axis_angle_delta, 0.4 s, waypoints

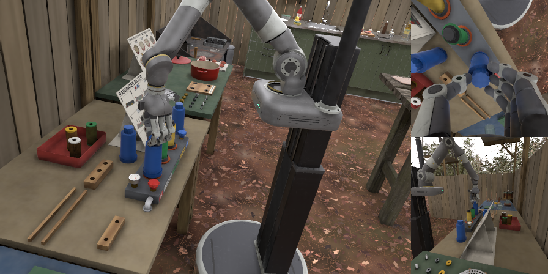R 542 133 210, 0 0 -100, -60 80 0, 36, tips 0 -28 175, 30 25 177, 0 31 178, -30 24 177. Base. Camera 476 1195 813, -10 -87 -48, -99 5 12

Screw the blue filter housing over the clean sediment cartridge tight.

position: -0.1 0.0 0.0; rotation: 0.00 0.00 -1.00 50.8; gripper: 2.1; thumb: 0.0 0.7 -0.2; index: 0.0 0.0 0.0; middle: 0.0 -0.9 -0.2; ring: 0.0 0.0 0.0
